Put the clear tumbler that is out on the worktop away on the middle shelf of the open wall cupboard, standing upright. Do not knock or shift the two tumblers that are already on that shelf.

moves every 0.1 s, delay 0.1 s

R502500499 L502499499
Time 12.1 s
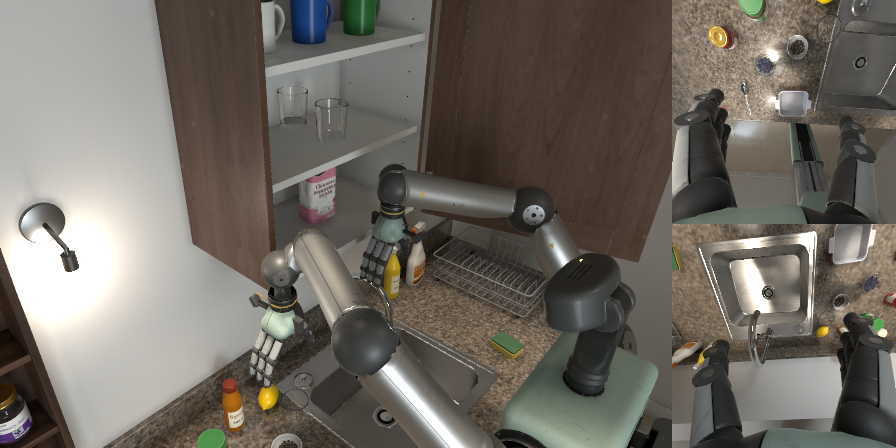C530 R533683518500600500433500426126t500425645i523574647m500574647r477574647e601625484 L472701457500600500567500574126t500576645i523426647m500426647r477426647e511631391

R500504497500502500500t500503500i500496500m500496500r500496500
R497511492501504501500t500505500i500495500m500495500r500495500
R493520487501507502500e511503523
R489527484502509503500t500504500i500497500m500497500r500497500e511504523
R486533480502511505500t500507502i500497501m500497501r500497501e508506522
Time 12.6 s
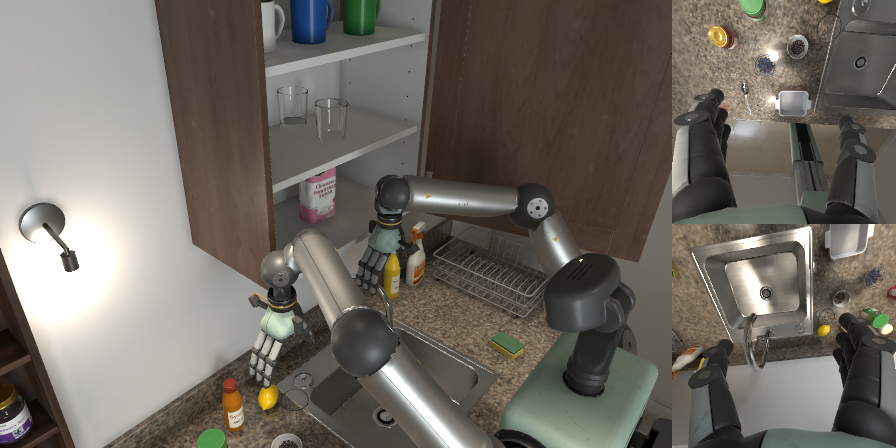C530 R529689514499600501427500432121t500429645i523569647m500569647r477569647e604625489 L472701456500600500567500574126t500576645i523426647m500426647r477426647e511631390

R483539477502514506500t500500499i500499500m500499500r500499500e503512524
R481544477502515507500t500501500i500499500m500499500r500499500e496518526
R480545480502515508500t500510502i500495501m500495501r500495501e491522526
R481546482501516509500t500499499i500500499m500500499r500500499e489524523 L501500500
R482548484501516510500t500498499
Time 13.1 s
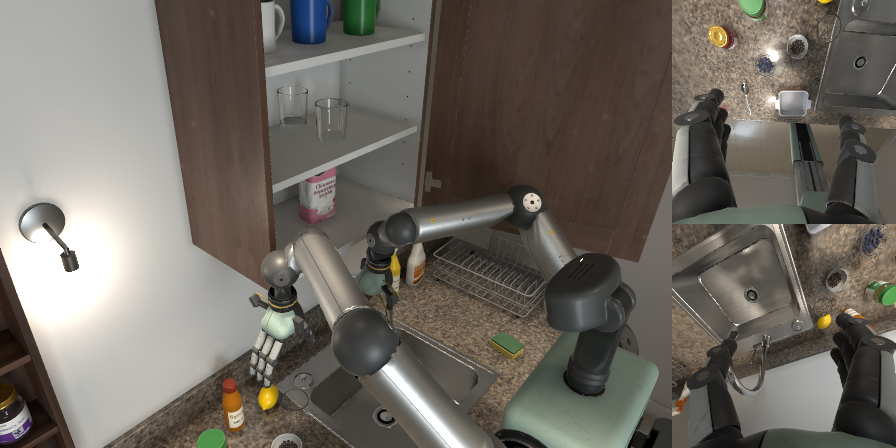C530 R519712503489599507412494453111t500436647i523565648m500565648r477565648e604632502 L472701456500600500567500574126t500576645i523426647m500426647r477426647e511631390

R483547487500516510500i500503499m500503499r500503499
R484546490499516511500
R485544492498515511500
R486542494497514511500
R488540496496514512500
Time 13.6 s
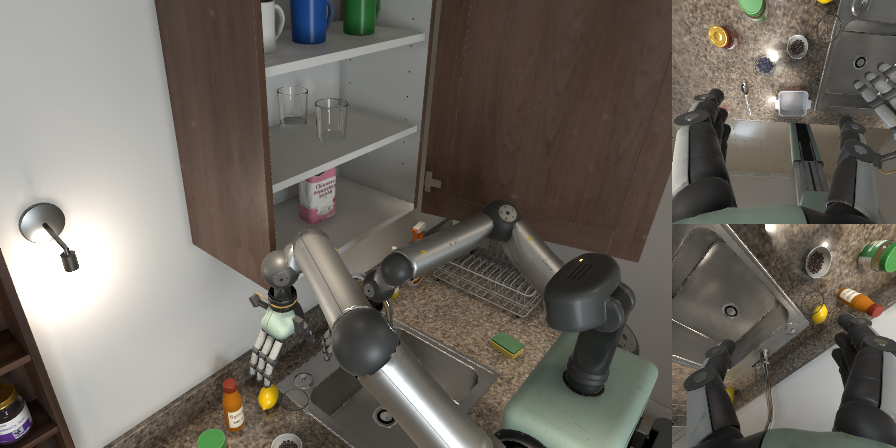C530 R509737497474596511405476481118t500432645i523567647m500567647r477567647e597647511 L472701457500600500567500574126t500576645i523426647m500426647r477426647e511631390

R489538497495514512500
R490535498495514512500
R491532500494514512500
R492530500493513512500e500527514
R492528501493512512500
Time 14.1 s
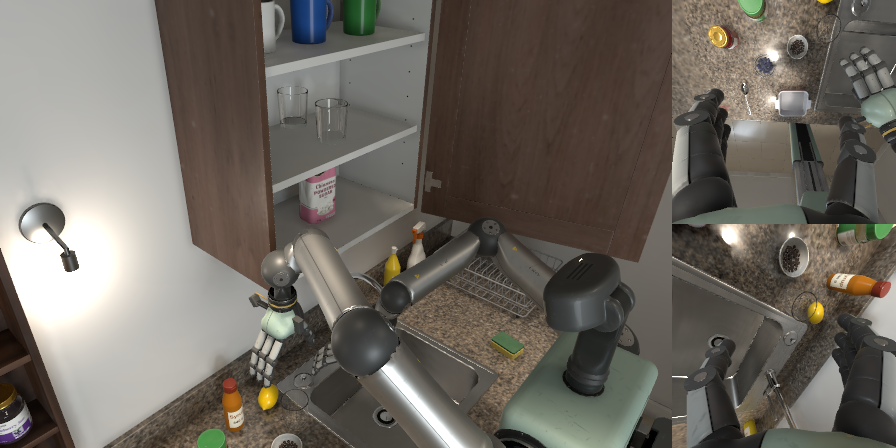C530 R502757495457589511411456509118t500432645i523567647m500567647r477567647e593663520 L472701457500600500567500574126t500576645i523426647m500426647r477426647e511631390

R493526501493512512500
R495524502492511513500
R495522502491511513500
R496521502491511512500e508529512
R496519502491511512500e507529510
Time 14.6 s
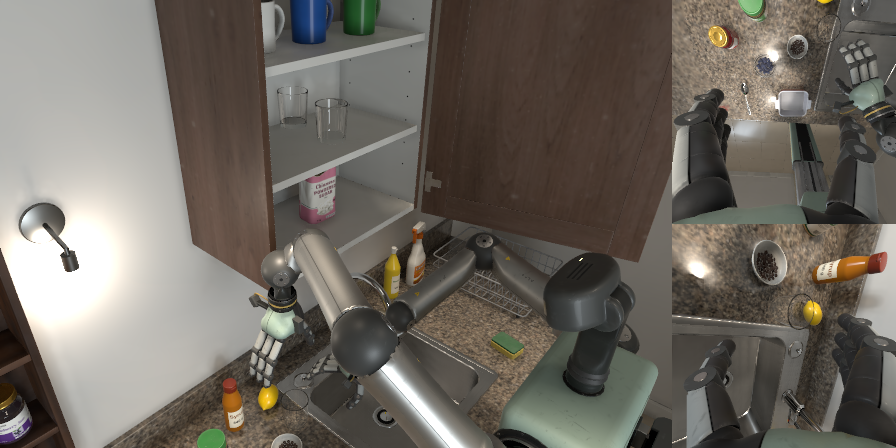C530 R497771496440579510428441536118t500432645i523567647m500567647r477567647e596678527 L472701457500600500567500574126t500576645i523426647m500426647r477426647e511631390

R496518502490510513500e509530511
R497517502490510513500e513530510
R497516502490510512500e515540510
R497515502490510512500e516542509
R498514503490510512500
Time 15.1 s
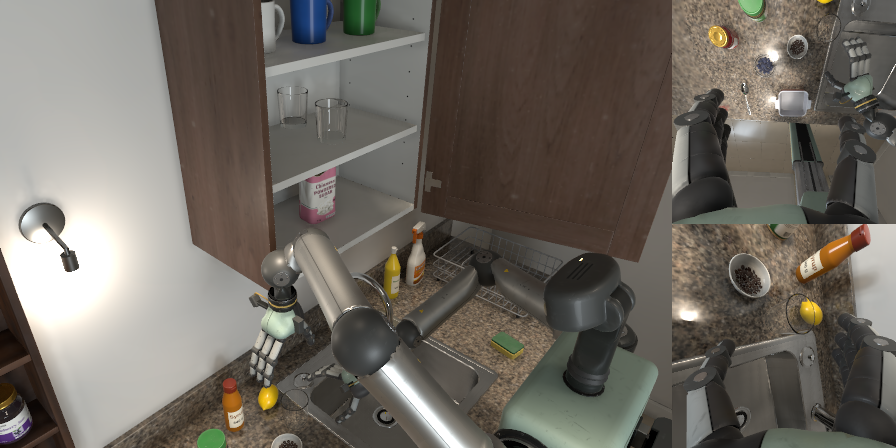C530 R494781497426567509451437560118t500432645i523567647m500567647r477567647e602695533 L472701457500600500567500574126t500576645i523426647m500426647r477426647e511631390

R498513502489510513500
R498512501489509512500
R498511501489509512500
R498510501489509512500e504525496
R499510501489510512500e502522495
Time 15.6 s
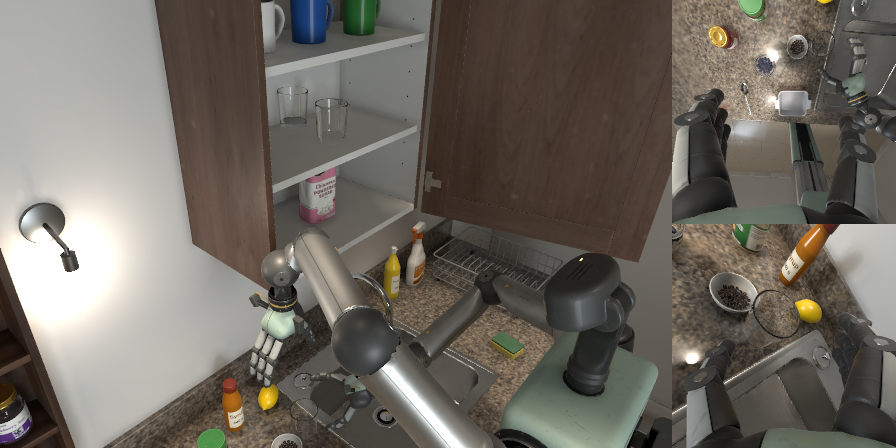C530 R492787498415552512477444579118t500432645i523567647m500567647r477567647e608712534 L472701457500600500567500574126t500576645i523426647m500426647r477426647e511631390

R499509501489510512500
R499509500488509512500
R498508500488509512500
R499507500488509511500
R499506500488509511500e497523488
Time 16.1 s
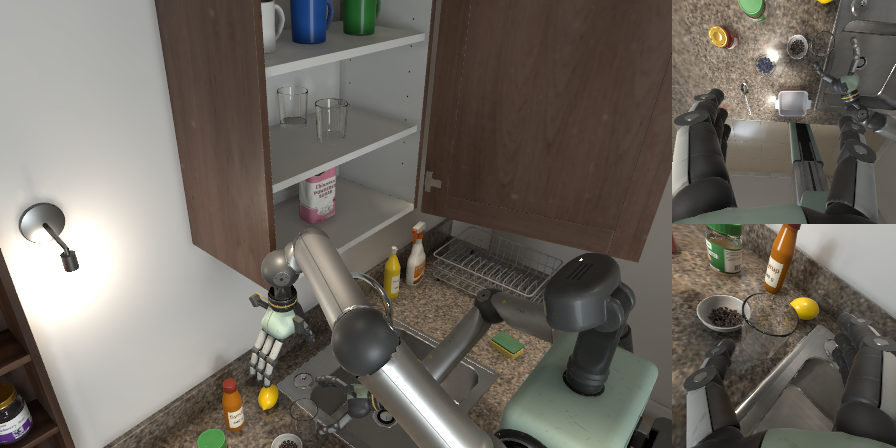C530 R490792499409537518503461592118t500432645i523567647m500567647r477567647e609725531 L472701457500600500567500574126t500576645i523426647m500426647r477426647e511631391

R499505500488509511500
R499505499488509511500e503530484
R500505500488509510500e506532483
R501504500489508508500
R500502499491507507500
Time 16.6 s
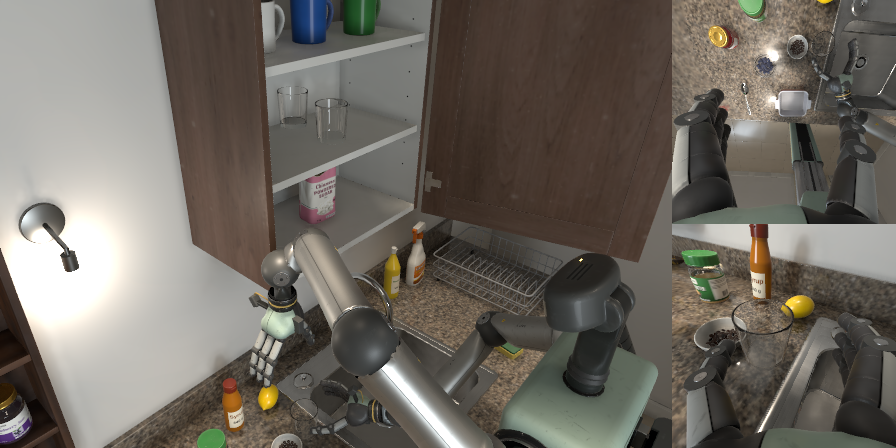C530 R490795500407525526524486596118t500432645i523567647m500567647r477567647e610740523 L472701457500600500567500574126t500576645i523426647m500426647r477426647e511631391

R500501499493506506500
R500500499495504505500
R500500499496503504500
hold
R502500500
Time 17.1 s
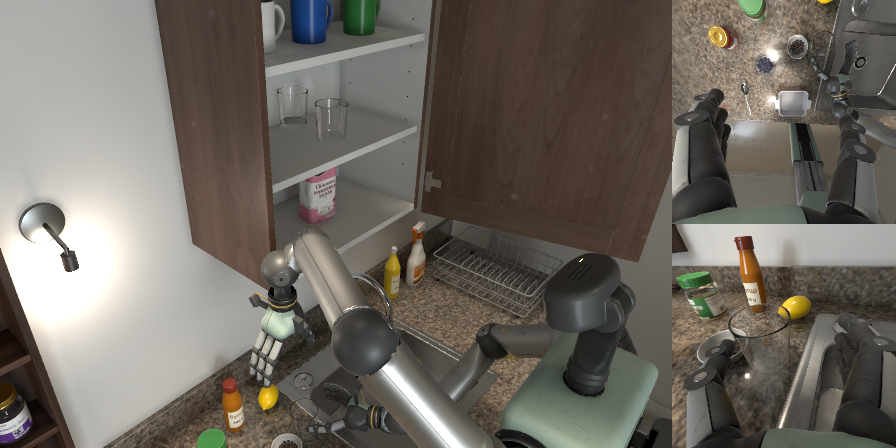C530 R489796499407520532532500595118t500432645i523567647m500567647r477567647e610747518 L472701457500600500567500574126t500576645i523426647m500426647r477426647e511631391

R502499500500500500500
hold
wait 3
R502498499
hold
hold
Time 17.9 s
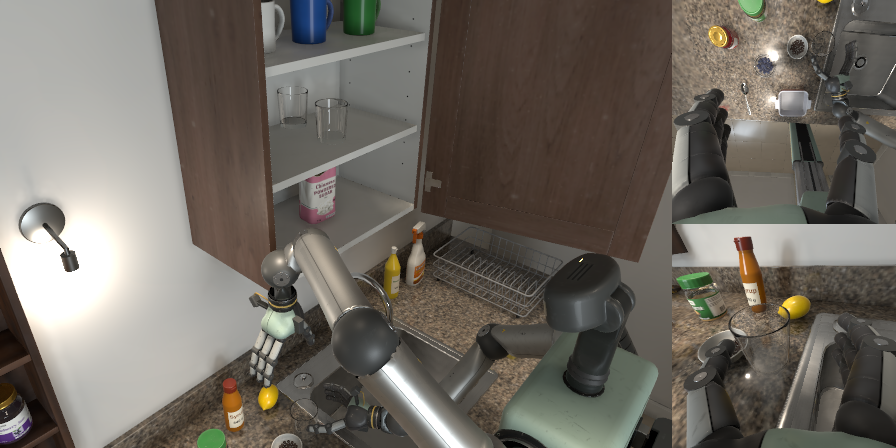C530 R489796499407520532532500595118t500432645i523567647m500567647r477567647e610747518 L472701457500600500567500574126t500576645i523426647m500426647r477426647e511631391

R501500499t500501500
R498504493500498500500t500505500i500496500m500496500r500496500
R494507487500495500500t500505500i500495500m500495500r500495500
R487509488500493500500i500495500m500495500r500495500
R481508492500493500500t500502500i500495500m500495500r500495500e494506490
R480506497500495500500i500495500m500495500r500495500e495509488
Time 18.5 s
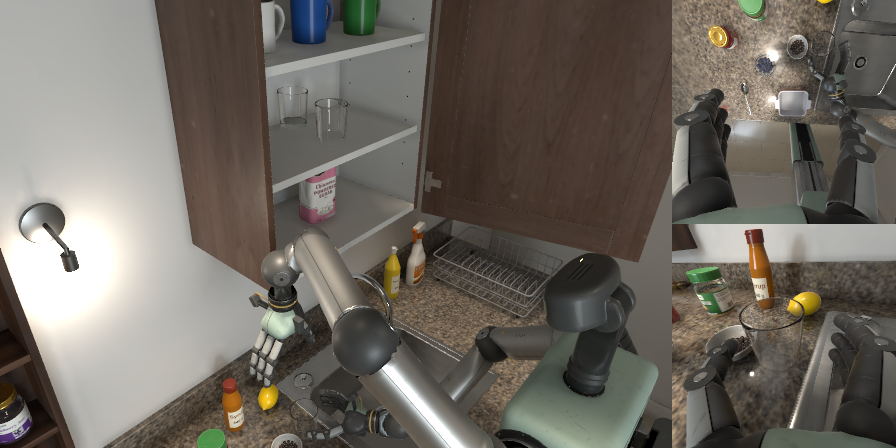C530 R486799495405520526526500596108t500436645i523562647m500562647r477562647e609748516 L472701457500600500567500574126t500576645i523426647m500426647r477426647e511631391

R482503500t500502500i500495500m500495500r500495500e496510487
R487500501500499500500t500503500i500495500m500495500r500495500e496507490
R492500501t500503500i500495500m500495500r500495500e497505493
R496498501t500503500i500495500m500495500r500495500
Rt500504500i500495500m500495500r500495500
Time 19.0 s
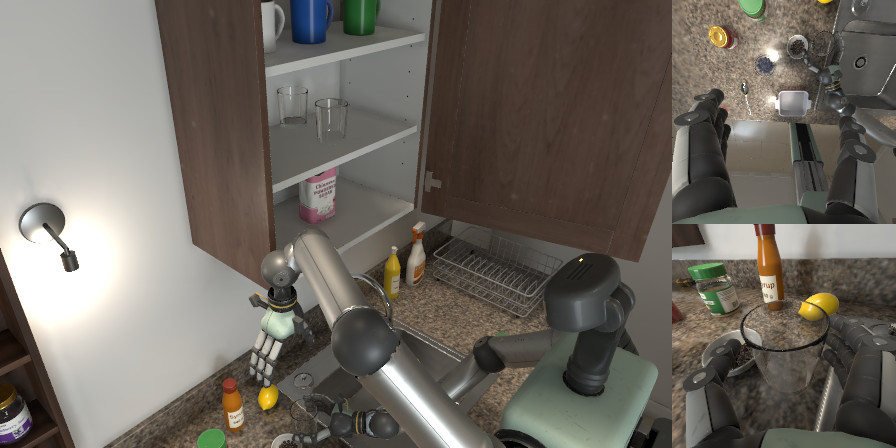C530 R477801495404520521522500598098t500439645i523555647m500555647r477555647e607752511 L472701457500600500567500574126t500576645i523426647m500426647r477426647e511631391

Rt500504499i500495500m500495500r500495500
Rt500504499i500495500m500495500r500495500
Rt500504500i500495500m500495500r500495500
Rt500504500i500495500m500495500r500495500
Rt500505500i500495500m500495500r500495500
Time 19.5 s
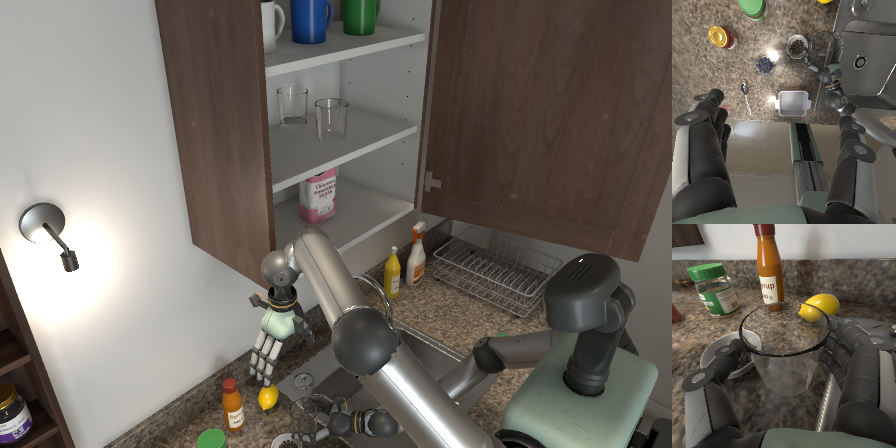C530 R477801495404520521522500598086t500444645i523548646m500548646r477548646e607752510 L472701457500600500567500574126t500576645i523426647m500426647r477426647e511631391

Rt500505500i500495500m500495500r500495500
Rt500505500i500500501m500495500r500495500
Rt500505500i500501500m500495500r500495500
Rt500505500m500499500r500499500
Rt500505500m500501500r500501500
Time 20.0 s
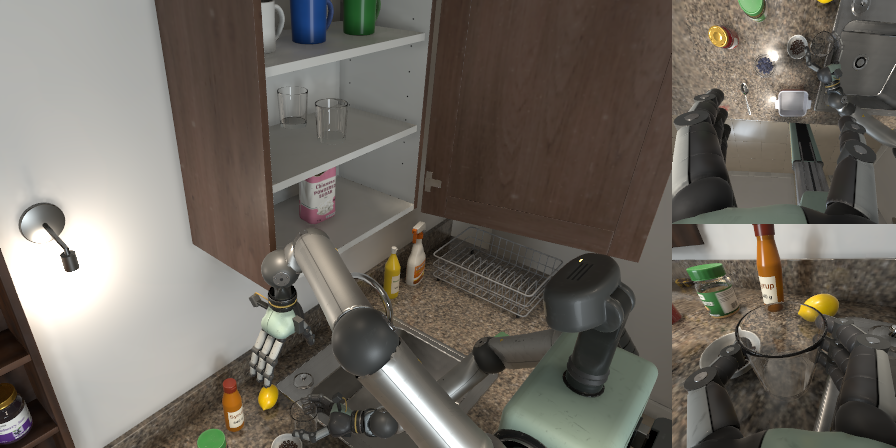C530 R477801495404520521522500598074t500450645i523545647m500542647r477542646e607752511 L472701457500600500567500574126t500576645i523426647m500426647r477426647e511631391

Rt500505500
Rt500499500m500499500r500499500
Rt500505500i500496500m500496500r500496500
Rt500512499i500493500m500492500r500492500
Rt500517498i500491499m500490499r500490499
hold
Rt500518498i500491500m500488499r500488499
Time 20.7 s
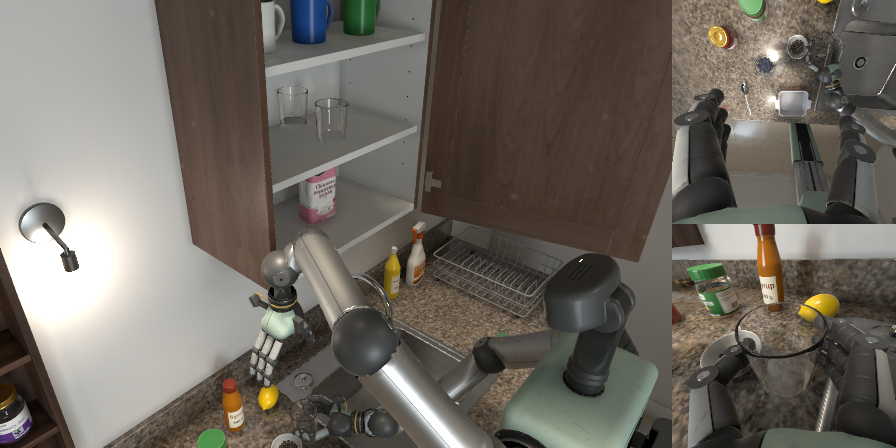C530 R476801495404520521522500598068t500456645i523542647m500541647r477541647e607752510 L472701457500600500567500574126t500576645i523426647m500426647r477426647e511631391

R502493500t500517498i500491500
R503486500
R503477500
R505470498e504489513
R509461498e506485517
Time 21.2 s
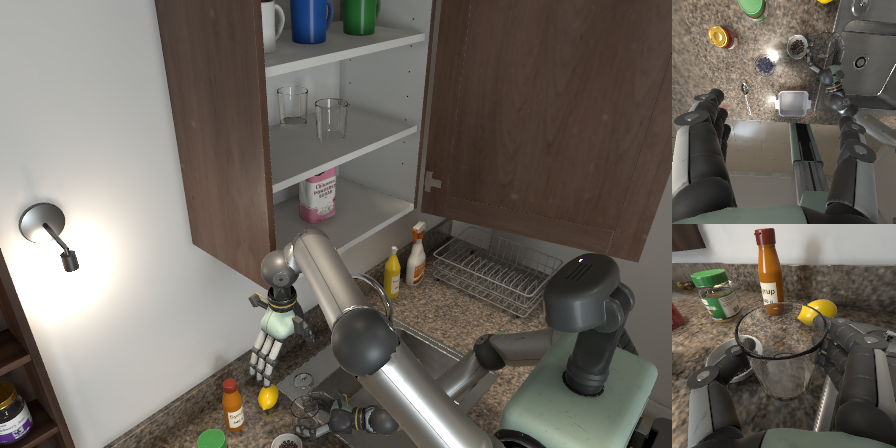C530 R477796495404520521522500598067t500456645i523541647m500541647r477540647e608751513 L472701457500600500567500574126t500576645i523426647m500426647r477426647e511631391

R512455498500501501500e509484519
R516451498500502501500e511484519
R519449497500502500500e512483519
R521448497500502500500e512483518
R522448497500502501500e510484516
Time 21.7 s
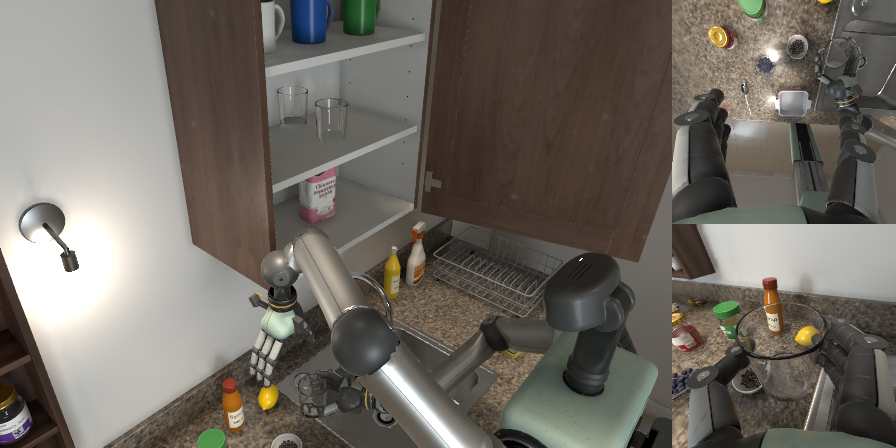C530 R484772494405520524524500597067t500456645i523541647m500541647r477540647e614742523 L472701457500600500567500574126t500576645i523426647m500426647r477426647e511631390

R521448497500503502500e508485513
R521448497500503502500e506485511
R520447496501503501500e504484510
R519447497501503501500e501483509
R518446496500503502500e498483508
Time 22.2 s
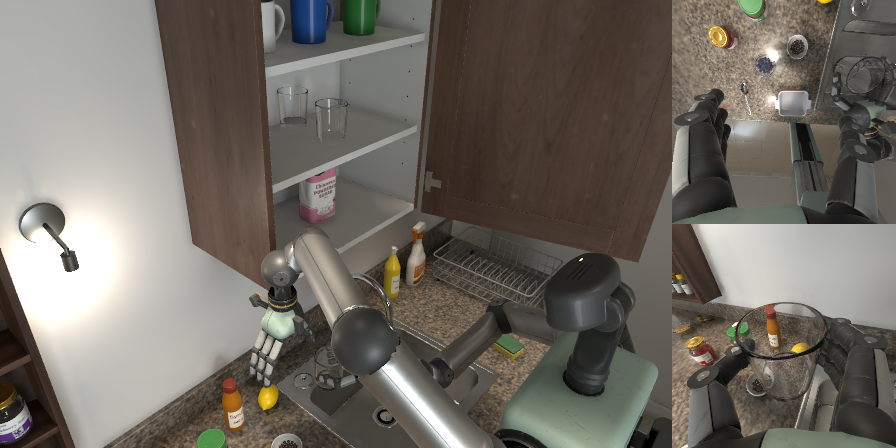C530 R495745493406518528529500596067t500456645i523541647m500541647r477540647e618733531 L472701457500600500567500574126t500576645i523426647m500426647r477426647e511631391

R517447497500504502500e497484507
R515446497501503503500e496486505
R514445496501503503500
R513445496501503502500
R512446497501503502500
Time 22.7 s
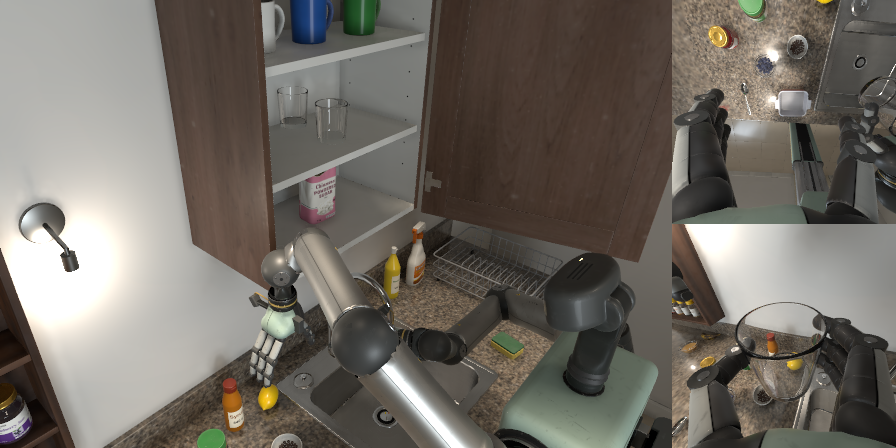C530 R503715493407514534534500594067t500456645i523541647m500541647r477540647e617725534 L472701457500600500567500574126t500576645i523426647m500426647r477426647e511631391

R511446499501503503500
R509446499501503503500
R508446499501503503500
R507444499501502503500
R506444499501502502500
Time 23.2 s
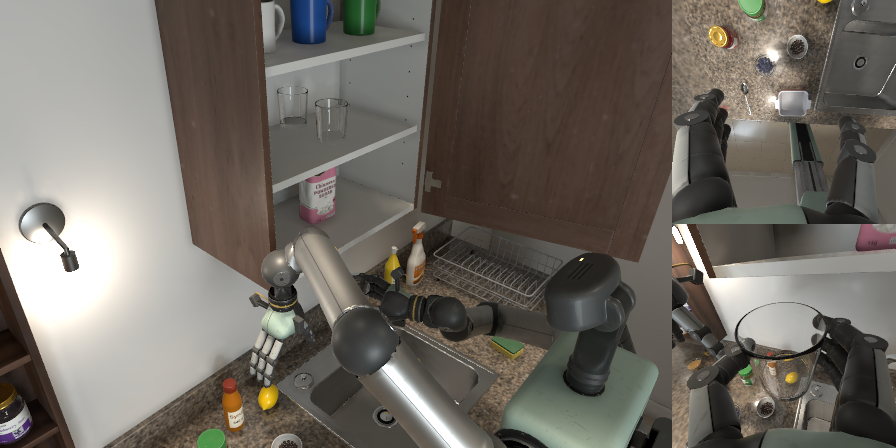C530 R508686492408510539539500592067t500456645i523541647m500541647r477540647e606733525 L472701457500600500567500574126t500576645i523426647m500426647r477426647e511631391

R506444500501502502500
R506444500501502502500
R505445501501502502500
R505445502500502502500
R505443502500502501500
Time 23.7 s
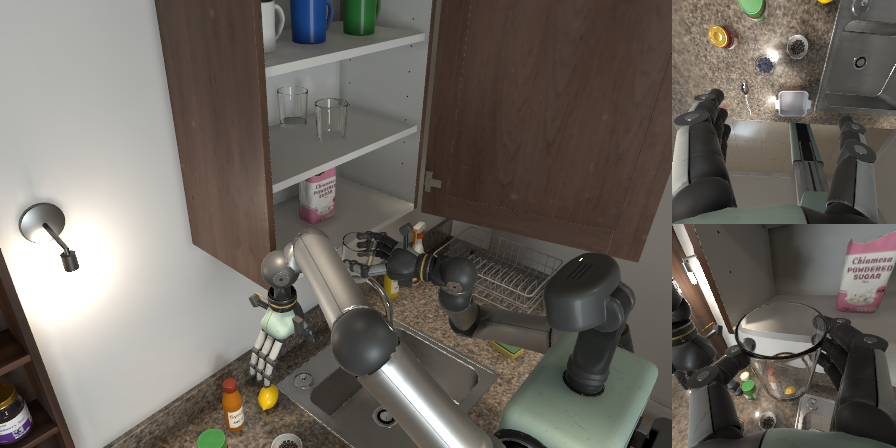C530 R510657493409507542542500591067t500456645i523541647m500541647r477540647e587724515 L472701457500600500567500574126t500576645i523426647m500426647r477426647e511631391

R505444502
R504445503500501500500
R504444504499501499500
R505444505499501498500
R505444505499501497500
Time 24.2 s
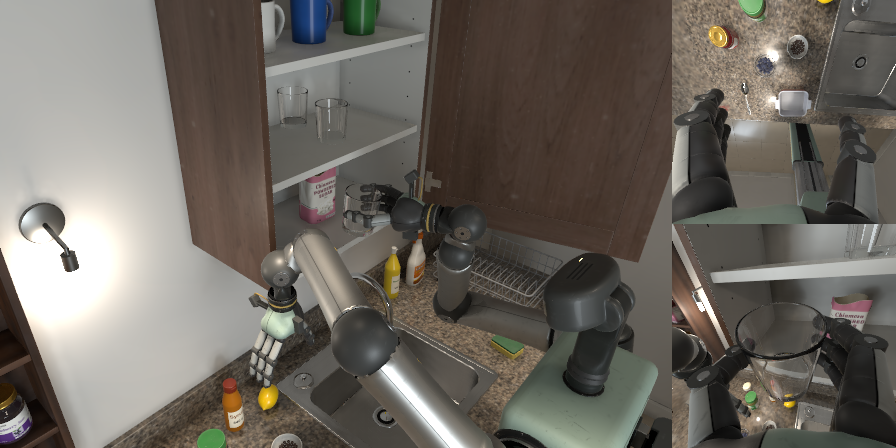C530 R511626495411508544544500590067t500456645i523541647m500541647r477540647e573702505 L472701457500600500567500574126t500576645i523426647m500426647r477426647e511631390

R505445506498501497500
R505449506498501497500
R504455506498500497500
R503461507498500497500
R502467507499500497500
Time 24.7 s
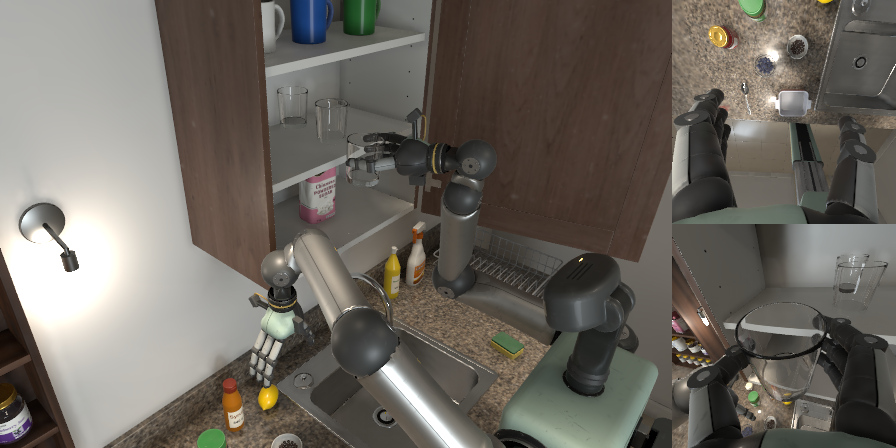C530 R512599499412516544545500589067t500456645i523541647m500541647r477540647e570675495 L472701456500600500567500574126t500576645i523426647m500426647r477426647e511631390

R500475506499501498500
R499483505
R500491502500500500500
hold
R502498500
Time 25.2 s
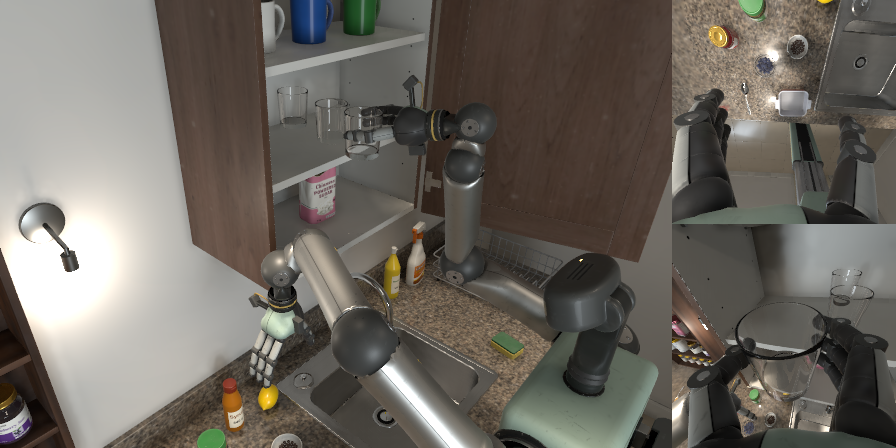C530 R511588502413520544545500589067t500456645i523541647m500541647r477540647e572662490 L472701457500600500567500574126t500576645i523426647m500426647r477426647e511631391

hold
R502499500
R496500502
R487501505
R478503509
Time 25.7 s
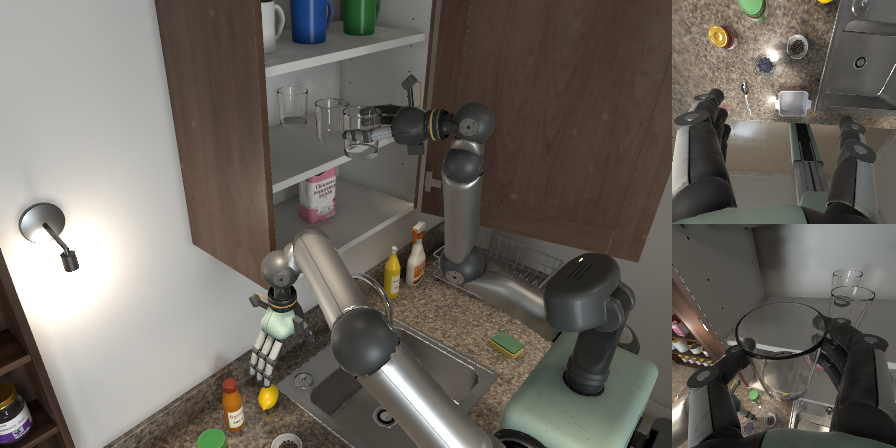C530 R510588502413520544545500589067t500456645i523541647m500541647r477540647e572663490 L472701457500600500567500574126t500576645i523426647m500426647r477426647e511631390

R473503512
R472504513
R473504512
R474503512
R474503513
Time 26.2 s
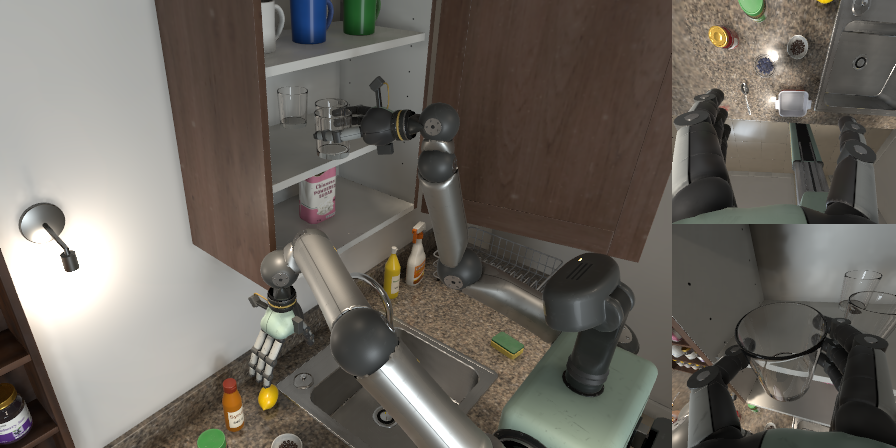C530 R494590508413521544545500589067t500456645i523541647m500541647r477540647e570663486 L472701457500600500567500574126t500576645i523426647m500426647r477426647e511631391

R474504513
R475504513
R476504513
R479503512
R484502509
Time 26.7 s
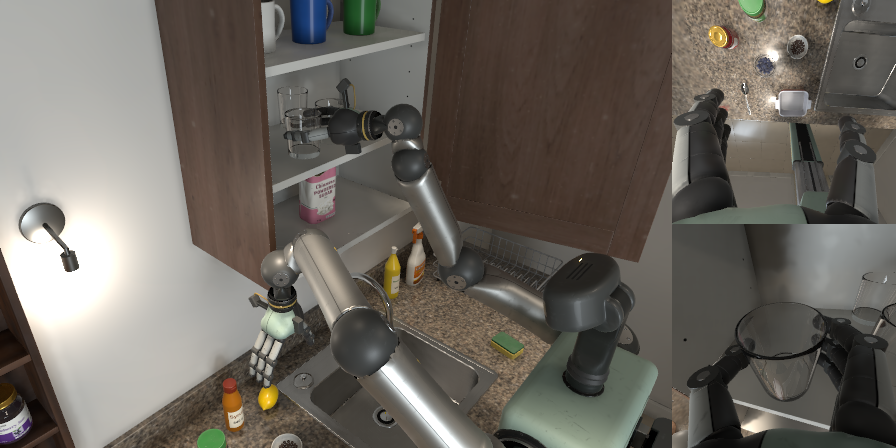C530 R478593515413521544545500589067t500456645i523541647m500541647r477540647e570660482 L472701456500600500567500574126t500576645i523426647m500426647r477426647e511631390

R489502507e504494501
R493500506e505495504
R497500505
hold
hold
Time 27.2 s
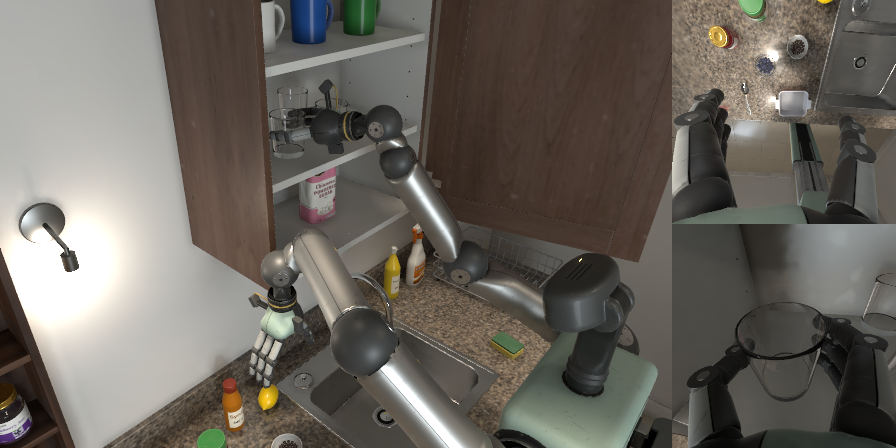C530 R471594519413520545545500589067t500456645i523541647m500541647r477540647e571657482 L472701457500600500567500574126t500576645i523426647m500426647r477426647e511631390

hold
hold
hold
R505499501
hold
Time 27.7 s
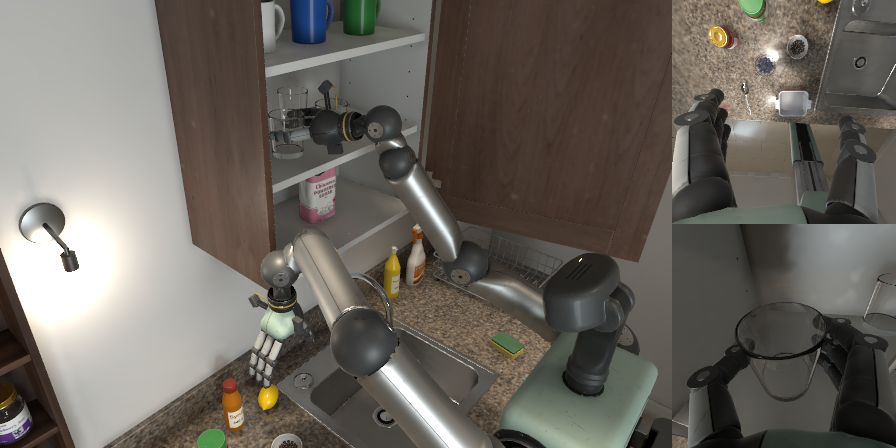C530 R470594519413520544545500589067t500456645i523541647m500541647r477540647e571657482 L472701456500600500567500574126t500576645i523426647m500426647r477426647e511631390

hold
hold
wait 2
R504500499
R504502499
R503503500
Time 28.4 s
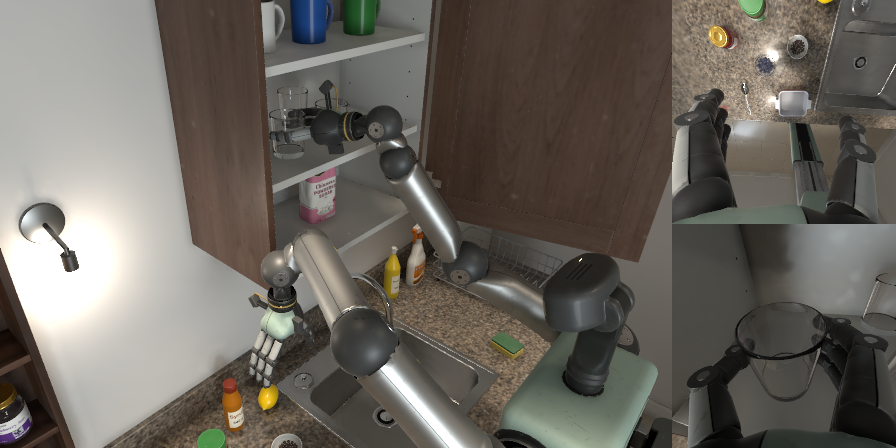C530 R471595519413520544545500589067t500456645i523541647m500541647r477540647e571658482 L472701456500600500567500574126t500576645i523426647m500426647r477426647e511631390

R503502500
R503502500
R503502500
R504502500
R504502499
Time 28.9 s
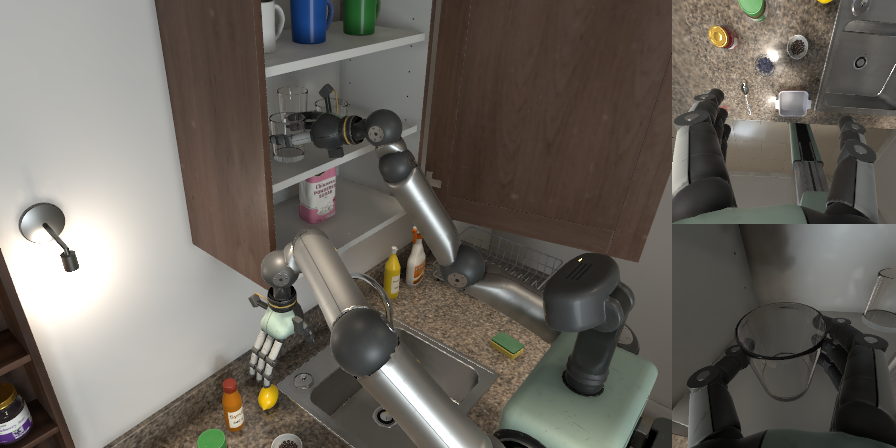C530 R471597519413520544545500589067t500456645i523541647m500541647r477540647e570660483 L472701457500600500567500574126t500576645i523426647m500426647r477426647e511631390

R503502500
R503499500
hold
hold
hold
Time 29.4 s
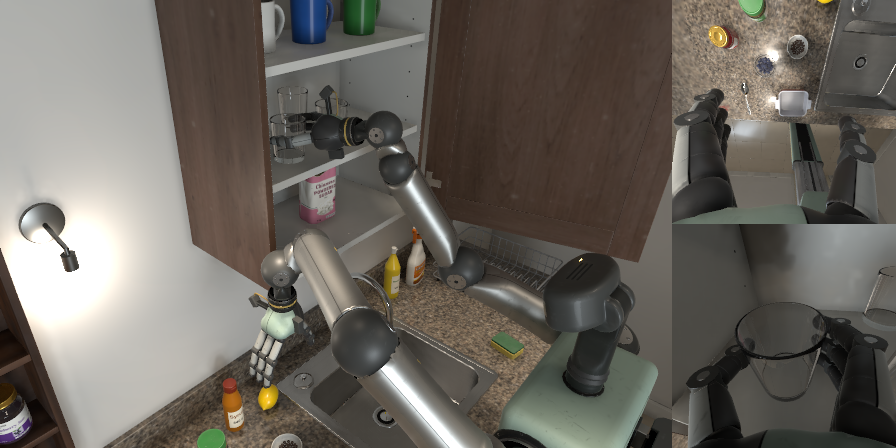C530 R471597519413520544545500589067t500456645i523541647m500541647r477540647e570661483 L472701456500600500567500574126t500576645i523426647m500426647r477426647e511631390

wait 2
Rt500516499i500492499m500489499r500489499
Rt500508500i500496500m500495500r500495500
Rt500499500i500500501m500500501r500500501
Ri500501500m500501500r500501500
hold
Rt500499500i500501500m500501500r500501500
Ri500502500m500502500r500501500
Rt500495500i500505500m500506500r500506500
Rt500491500i500508500m500509500r500509500
Rt500489500i500510500m500511500r500511500
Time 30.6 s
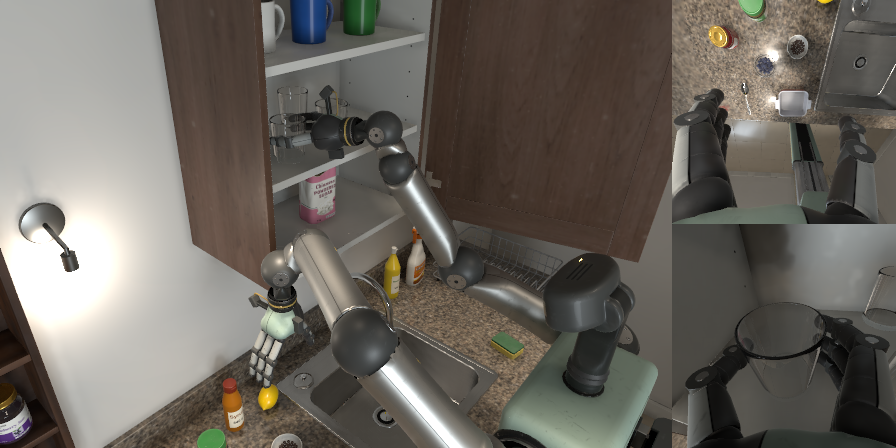C530 R471597519413520544545500589074t500453645i523545647m500544647r477543647e570661483 L472701456500600500567500574126t500576645i523426647m500426647r477426647e511631390

Ri500509499m500509499r500509499
hold
Rt500498500
Ri500501500m500501500
Rr500501500
